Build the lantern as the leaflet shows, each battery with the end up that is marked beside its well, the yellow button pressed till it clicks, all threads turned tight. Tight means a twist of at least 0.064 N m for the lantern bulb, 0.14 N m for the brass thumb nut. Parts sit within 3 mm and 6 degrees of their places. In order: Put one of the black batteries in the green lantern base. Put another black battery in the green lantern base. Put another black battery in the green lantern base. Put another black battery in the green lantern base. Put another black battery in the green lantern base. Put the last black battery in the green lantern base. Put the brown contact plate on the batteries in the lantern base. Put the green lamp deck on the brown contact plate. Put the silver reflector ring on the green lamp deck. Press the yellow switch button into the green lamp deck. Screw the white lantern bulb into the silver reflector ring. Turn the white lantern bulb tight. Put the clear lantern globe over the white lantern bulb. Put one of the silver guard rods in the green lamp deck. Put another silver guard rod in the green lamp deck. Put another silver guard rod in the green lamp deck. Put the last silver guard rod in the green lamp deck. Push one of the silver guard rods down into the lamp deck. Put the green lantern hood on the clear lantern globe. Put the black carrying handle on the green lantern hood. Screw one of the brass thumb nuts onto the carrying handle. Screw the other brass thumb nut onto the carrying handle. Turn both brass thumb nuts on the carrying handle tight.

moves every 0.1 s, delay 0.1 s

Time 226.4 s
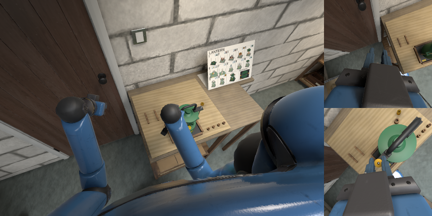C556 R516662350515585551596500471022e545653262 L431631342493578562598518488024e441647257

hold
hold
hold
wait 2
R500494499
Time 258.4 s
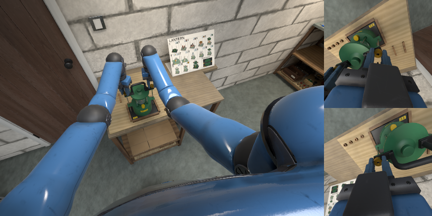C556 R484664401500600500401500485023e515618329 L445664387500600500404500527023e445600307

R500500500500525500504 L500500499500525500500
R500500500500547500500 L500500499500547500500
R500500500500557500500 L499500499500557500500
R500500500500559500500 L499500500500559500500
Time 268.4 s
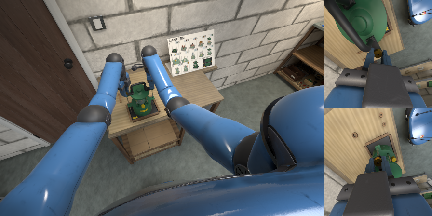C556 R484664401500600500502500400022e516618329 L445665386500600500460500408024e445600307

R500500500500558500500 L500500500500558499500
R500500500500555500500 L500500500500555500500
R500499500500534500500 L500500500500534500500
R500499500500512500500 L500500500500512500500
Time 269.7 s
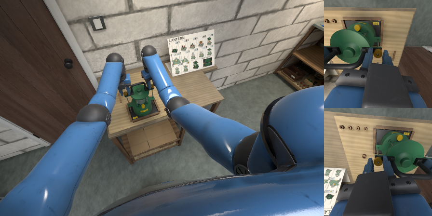C556 R484664401500600500419500442029e516618329 L445665386500600499402500481030e445600307

R500500499500477500500 L500499499500477500500
R500500499500457500500 L500500499500457500500
R500500500500447500500 L500500500500447500500
R500500500500445500500 L500500500500445500500
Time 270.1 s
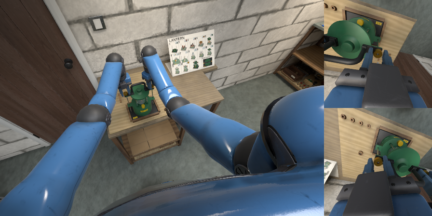C556 R484664401500600500451500413029e516618329 L445665386500600500419500441030e445600307

R500499500500446500500 L500499500500445500500
R500499500500446500500 L500499499500446500500
R500499499500445500500 L500499499500446500500
R500500499500445500500 L500500499500446500500
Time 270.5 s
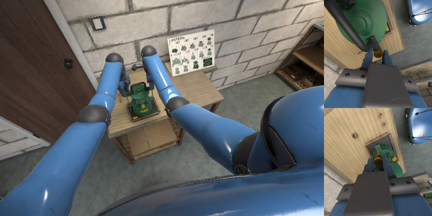C556 R484664401500600500532500405029e516618328 L445665386500600500489500401030e445601306

R500500500500445500500 L500500500500445500500
R500499500499446500500 L500500500500445500500
R500499500499446500500 L500499500500445500500
R500500500500445500500 L501499500499446500500
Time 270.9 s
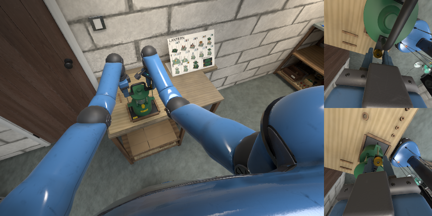C556 R484664401500600500591500459029e516618329 L445665386500600500567500425030e445601306

R500500499500445500500 L501499500499446500500
R500500499500446500500 L500499500500445500500
R500500500500446500500 L500500499500445500500
R500499500500445500500 L500500499500446500500
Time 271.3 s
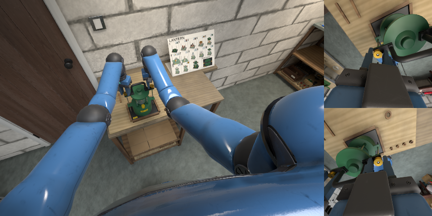C556 R484665401500600500592500540029e516618329 L445665387500600500600500499030e445600307

R500499500500445500500 L500500499500445500500
R501500499500449500500 L500500500500449500500
R501500499500469500500 L500499500500469500500
R500499500500489500500 L500499500500489500500
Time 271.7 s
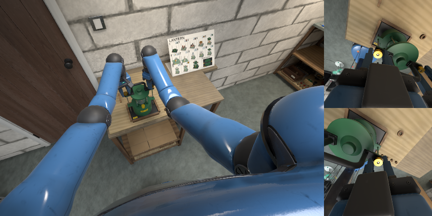C556 R484665401500600500538500592029e516618328 L445665387500600500573500568030e445600307

R500499500
hold
R500500499500501500489 L500500499500501500488
hold
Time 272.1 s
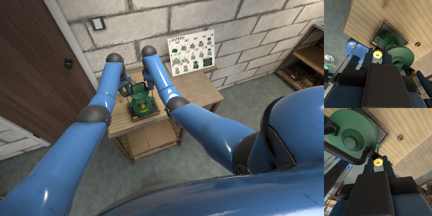C556 R484664401500600500534500594029e516618329 L445665386500600500570500571030e445600307

L500499500500500500500
L500499500
hold
L500499500500500500495
R500499500500503500494 L500499500500504500500
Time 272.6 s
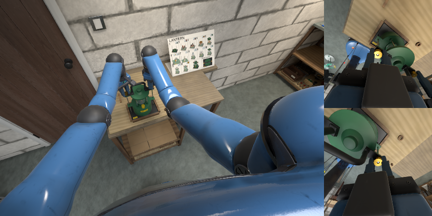C556 R484664401500600500535500594023e516618329 L445665386500600500570500571023e445600307

R500500500500521500500 L500499500500522500500
R500500500500541500500 L500499500500541500500
R500500500500550500500 L500499500500549500500
R500500500500552500500 L500499500500551500500
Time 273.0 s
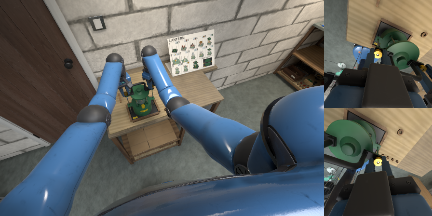C556 R484664401500600500570500572023e516618329 L445665386500600500593500536023e445600307

R500500500500552500500 L500499500500552500500
R500500500500551500500 L500499500500552500500
R500500500500551500500 L500499500500551500500
R500500500500552500500 L500499500500551500500
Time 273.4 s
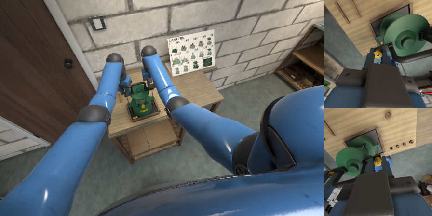C556 R484664401500600500599500511023e516618329 L445665386500600500595500469023e445600307

R500500500500552500500 L500499500500552500500
R500500500500551500500 L500499500500552500500
R500500500500552500500 L500499500500552500500
R500499500500552500500 L500499500500552500500
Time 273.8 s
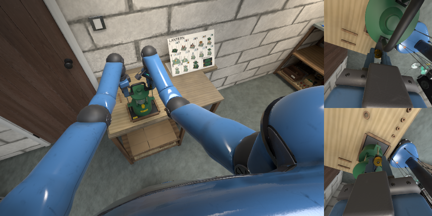C556 R484665401500600500579500438023e516618329 L445665386500600500546500411023e445600307

R500499500500552500500 L499499500500553500500
R500499500500549500500 L499499500500549500500
R500500500500531500500 L500500500500530500492
L500500500500511500500
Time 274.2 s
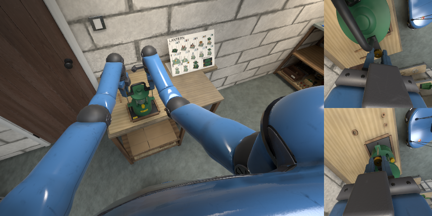C556 R484664401500600500509500400024e516618329 L445665386500600500467500406024e445600307

R501500500500502500493
hold
hold
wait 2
R500500500500519500500 L500500500500519500500
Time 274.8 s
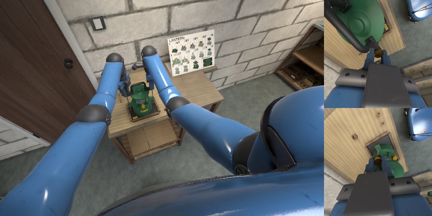C556 R484664401500600500505500400023e516618329 L445665386500600500463500407023e445600307

R500500500500537500500 L500500500500537500500
R500500500500543500500 L501500500500543500500
R500500500500544500500 L501500500500544499500
R500499500500543500500 L500500500500544499500
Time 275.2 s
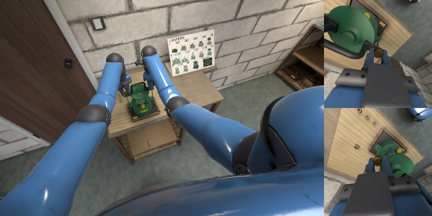C556 R484665401500600500455500411023e516618329 L445665386500600500423500437024e445600307

R500499500500540500500 L500500500500540500504
R500500500500525500500 L500499500500525500500
R501500500500509500500 L500499499500510500500
hold
